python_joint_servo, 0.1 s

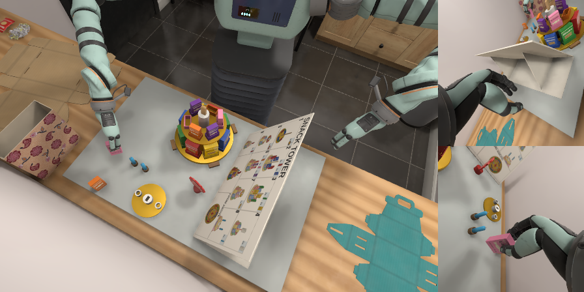R joints 51 80 -57 98 74 -37 10, 568 -370 135, 28 -22 -93, 80 59 10, 11, tips 13 27 105, 20 51 105, 6 50 106. L joints 69 95 -62 115 119 -54 4, 460 289 240, 0 0 -100, -71 71 0, 25, tips 12 -21 104, 20 -58 105, 5 -58 105. Torso joints 266. Base. Camera 831 -10 825, -43 -5 -90, -20 98 4
right.servo_j([0.898, 1.394, -1.000, 1.702, 1.290, -0.648, 0.171])
right.gripper.move(0.011)
right.move_thumb(0.013, 0.027, 0.105)
right.move_index(0.020, 0.051, 0.105)
right.move_middle(0.006, 0.050, 0.106)
left.servo_j([1.198, 1.650, -1.090, 2.015, 2.077, -0.941, 0.076])
left.gripper.move(0.025)
left.move_thumb(0.012, -0.021, 0.104)
left.move_index(0.020, -0.058, 0.105)
left.move_middle(0.005, -0.058, 0.105)
torso.move(0.266)
base.move(0.000, 0.000, 0.000)

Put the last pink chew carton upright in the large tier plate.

right.servo_j([0.895, 1.453, -1.010, 1.802, 1.478, -0.555, -0.134])
right.gripper.move(0.000)
right.move_thumb(0.014, 0.040, 0.101)
right.move_index(0.019, 0.047, 0.104)
right.move_middle(0.005, 0.043, 0.102)
left.servo_j([1.198, 1.650, -1.090, 2.014, 2.076, -0.941, 0.076])
left.move_middle(0.005, -0.059, 0.105)
